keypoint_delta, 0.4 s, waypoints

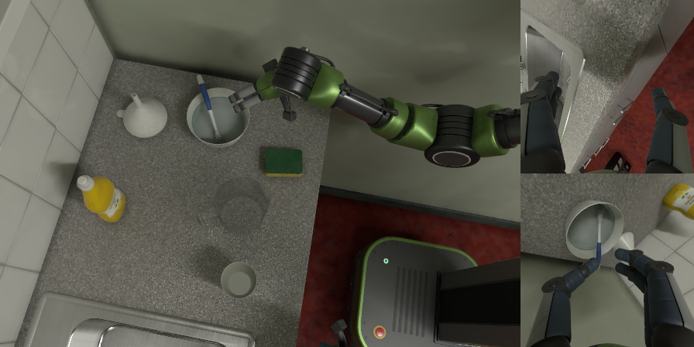R -13 875 470, -63 77 6, -63 -47 -61, 22, tips 0 -20 145, 12 19 146, -12 19 146. L 121 1003 -73, -63 77 12, 78 61 15, 126, tips 0 75 145, 12 -74 147, -12 -74 147. Camera 1042, 3 95 32, 100 -3 0

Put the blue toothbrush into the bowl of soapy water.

done
